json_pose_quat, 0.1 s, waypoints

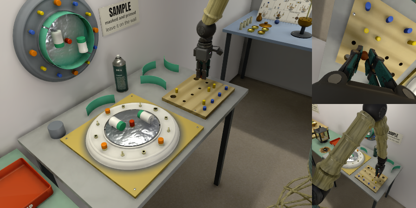R 464 -614 69, -1 1 -100, 43 90 0, 18. Base. Camera 577 494 691, 9 -80 -59, -100 -9 -3
{"arm": {"position": [0.464, -0.614, 0.069], "rotation": [0.005, -0.222, -0.975, -0.002], "gripper": 0.018}, "base": [0.000, 0.000, 0.000]}

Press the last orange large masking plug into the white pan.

{"arm": {"position": [0.496, -0.576, 0.081], "rotation": [0.004, -0.223, -0.975, -0.002], "gripper": 0.000}, "base": [0.000, 0.000, -0.001]}
